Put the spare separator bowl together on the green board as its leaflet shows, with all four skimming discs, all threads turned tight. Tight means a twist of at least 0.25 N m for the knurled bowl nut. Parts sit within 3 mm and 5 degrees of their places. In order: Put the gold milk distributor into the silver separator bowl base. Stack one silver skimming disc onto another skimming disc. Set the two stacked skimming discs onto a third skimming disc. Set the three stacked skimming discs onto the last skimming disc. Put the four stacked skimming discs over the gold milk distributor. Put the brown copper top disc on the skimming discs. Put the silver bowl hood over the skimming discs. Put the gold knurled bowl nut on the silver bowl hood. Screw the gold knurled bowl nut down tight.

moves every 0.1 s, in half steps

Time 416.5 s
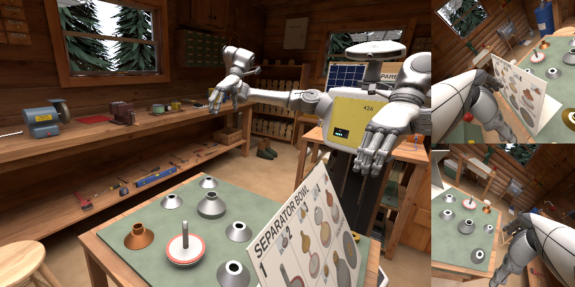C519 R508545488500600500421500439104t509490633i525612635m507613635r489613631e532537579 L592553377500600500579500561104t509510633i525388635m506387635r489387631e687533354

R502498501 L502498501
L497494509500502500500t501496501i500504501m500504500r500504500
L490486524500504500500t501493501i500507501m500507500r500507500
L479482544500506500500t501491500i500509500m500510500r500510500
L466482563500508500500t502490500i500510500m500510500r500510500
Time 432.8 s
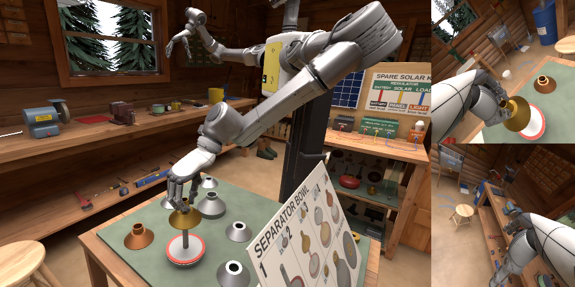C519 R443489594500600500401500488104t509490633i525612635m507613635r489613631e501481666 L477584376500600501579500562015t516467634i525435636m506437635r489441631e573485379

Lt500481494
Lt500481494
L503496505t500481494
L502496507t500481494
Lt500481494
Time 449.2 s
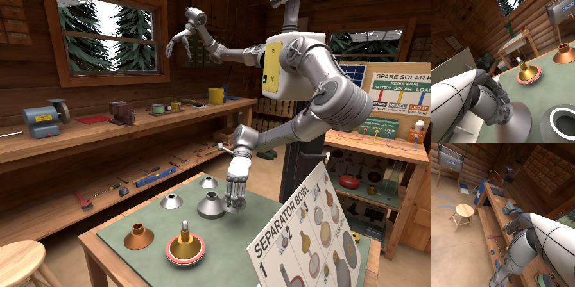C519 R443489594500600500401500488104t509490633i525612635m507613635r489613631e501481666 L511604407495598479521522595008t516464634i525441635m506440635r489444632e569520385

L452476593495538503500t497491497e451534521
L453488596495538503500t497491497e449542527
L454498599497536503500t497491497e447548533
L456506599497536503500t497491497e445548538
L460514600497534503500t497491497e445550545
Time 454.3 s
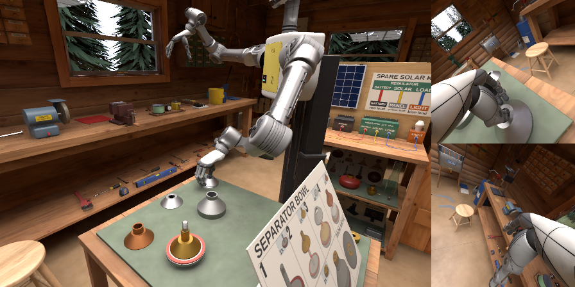C519 R443490594500600500401500488104t509490633i525612635m507613635r489613631e501481666 L486622474490599493577512562018t516468634i525433635m506434635r489434632e539550414

L504498501501500498500i500504500m501500500r500505500
Li500504500r500506500e491496503
Li500505500m500499500r500506500
L504498501t500496500i500501500m499502500r500501500
Lt501492498i499502498m499503499
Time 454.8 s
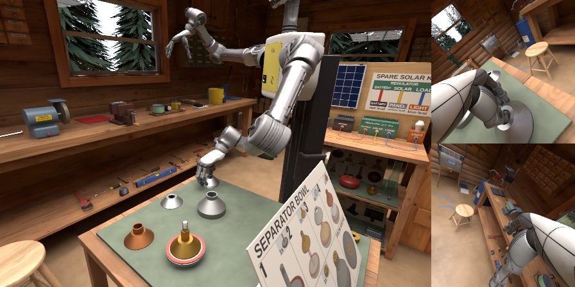C519 R443490594500600500401500488104t509490633i525612635m507613635r489613631e501481666 L486622474491599493578512562018t515470634i525438636m506434635r489442632e538550414

Lt501491498i499502498m500503499
Lt501491498i499506498m500504499r500501500
Lt500492499m500505499
Lt500491498i500506498m500505498
Lt500491498
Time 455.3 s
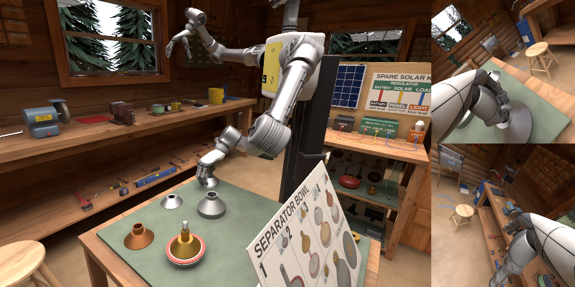C519 R443490594500600500401500488104t509490633i525612635m507613635r489613631e501481666 L486622474491599493578512562013t516467634i525438635m506436635r489442632e538550414

Lt500491498
L502496501t500491498i499505499
L502490501t500492498
L503480499t499492498
L499472496t500491498i499506498m500504499r500501500
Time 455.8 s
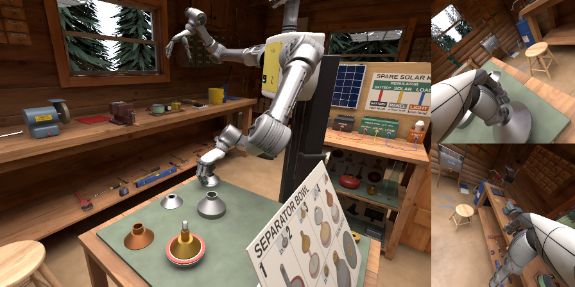C519 R443490594500600500401500488104t509490633i525612635m507613635r489613631e501481666 L486621474491599493578512562010t516465634i525440635m506438634r489442632e538549414

L488472485499506502500t499491497
L474474472499516504500t499491497
L457478454497524503500t499491497e489440458
L443482438496528505500t499490497e489428450
L433486429497532508500t499490497e498426449
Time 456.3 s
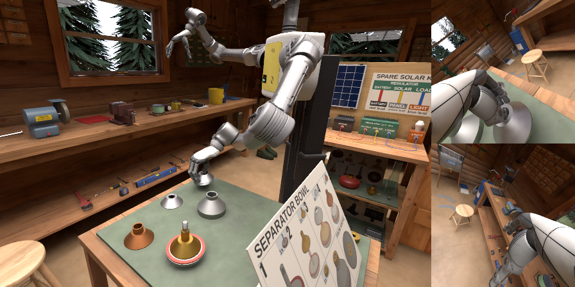C519 R443490594500600500401500488104t509490633i525612635m507613635r489613631e501481666 L477614465487599492586515549010t516466634i525440635m507439634r489443632e537538405

L428486425497534508500t499490497e505428453
L426484424497534509500t499490497e508430458
L428482425499534510500t499490497i499504498e508438465
L433484429499532510500t499490497i499504499e510448470
L441486436499530508500t499490497
